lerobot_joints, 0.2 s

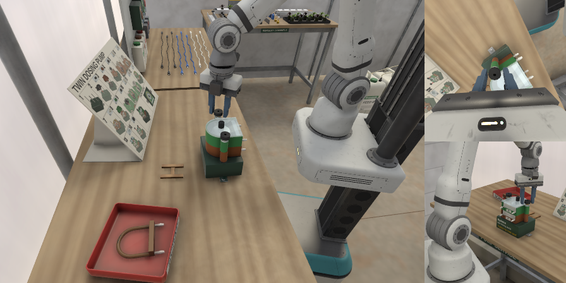R joints -23 12 117 -1 51 127, 457 168 163, 1 -1 -100, -97 23 -1, 35. Torso joints 484. Base. Camera 388 801 575, 10 -76 -64, -99 -16 3
{"j1.pos": -23.1, "j2.pos": 11.7, "j3.pos": 117.1, "j4.pos": -0.6, "j5.pos": 51.0, "j6.pos": 126.9, "grip.pos": 32, "t1.pos": 484.4, "forward.pos": 0.0, "left.pos": 0.0, "turn_left.pos": 0.0}

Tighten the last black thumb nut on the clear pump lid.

{"j1.pos": -23.3, "j2.pos": 11.7, "j3.pos": 117.1, "j4.pos": -0.9, "j5.pos": 51.0, "j6.pos": 97.8, "grip.pos": 32, "t1.pos": 484.3, "forward.pos": 0.1, "left.pos": 0.0, "turn_left.pos": 0.0}
